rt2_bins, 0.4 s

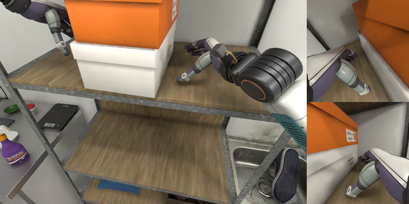R 547 -122 514, 51 63 -58, 86 -32 41, 93, tips 16 -10 122, 22 103 119, 4 105 123, -13 106 120, -28 101 98. L 610 184 553, -8 -40 -91, -97 23 -2, 93, tips 16 9 122, 22 -103 119, 4 -105 123, -12 -106 119, -28 -102 98. Camera 113 -6 720, 78 -5 -62, -6 -100 0

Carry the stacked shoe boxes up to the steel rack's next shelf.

0 111 102 130 115 126 114 0 128 128 128 128 128 128 128 128 128 128 128 128 128 128 128 102 168 150 148 125 137 0 128 128 128 128 128 128 128 128 128 128 128 128 128 128 128
